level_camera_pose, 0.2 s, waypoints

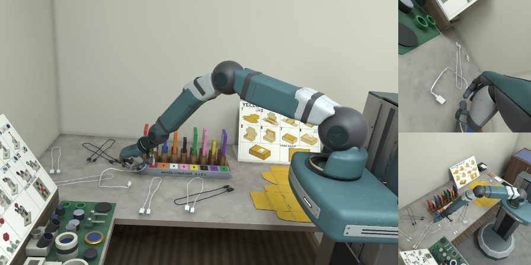R -209 644 1180, 3 94 34, -98 -5 20, 2, tips 18 34 106, 18 59 107, 7 44 73. Base. Camera 707, 4 37 93, 100 -10 0
R448661545503594534402495520002t500500500i500500500m500500500 B500500500

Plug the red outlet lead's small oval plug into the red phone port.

R448664544498592540402492516003t500500501i500501501m499500500
